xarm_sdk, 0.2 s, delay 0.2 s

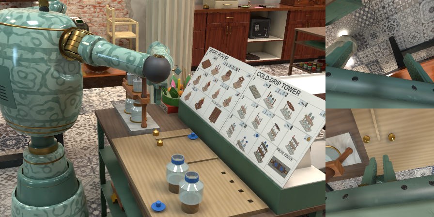R 351 -348 964, 0 1 -100, -47 -88 -1, 15. L 375 397 1064, 0 0 -100, -43 90 0, 110. Base. Camera -728 -1352 1520, 69 62 -37, 68 -74 2
right.set_servo_cartesian([351.2, -348.5, 963.8, -179.5, 0.1, -28.0])
right.set_gripper_position(113)
left.set_servo_cartesian([374.9, 397.1, 1063.9, -179.9, 0.0, -154.8])
left.set_gripper_position(850)
base.move(0.0, 0.0, 0.0)

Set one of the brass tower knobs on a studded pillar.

right.set_servo_cartesian([344.4, -360.9, 927.6, -179.6, 0.1, -26.1])
right.set_gripper_position(329)
left.set_servo_cartesian([375.0, 397.4, 1063.8, -179.9, 0.0, -154.7])
base.move(-0.1, -0.2, 0.0)
